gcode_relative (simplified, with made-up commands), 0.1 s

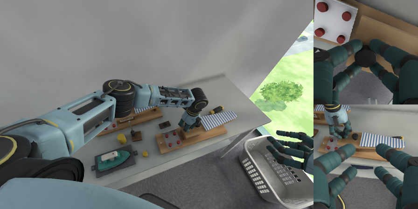R 433 -252 1155, 55 65 -53, 76 -65 0, 26, tips 19 -21 131, 19 21 131, -19 21 131, -19 -21 131. L 512 18 934, 0 0 -100, 87 -49 0, 8, tips 19 12 131, 19 -12 131, -19 -14 131, -19 14 131. Base. Head 23 52. Camera 124 26 1568, 57 24 -79, 39 -92 0

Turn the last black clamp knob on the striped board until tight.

T1 G91 G1 X0.0 Y0.0 Z0.0 A0.0 B0.0 C0.0 S25.3
T2 G91 G1 X0.1 Y0.2 Z-0.4 A0.0 B0.0 C12.1 S24.0
T2 M100 (thumb) -1.0 2.1 0.8
T2 M100 (index) 0.0 -1.7 -0.2
T2 M100 (middle) 0.0 -1.6 0.1
T2 M100 (ring) 0.0 2.5 0.9
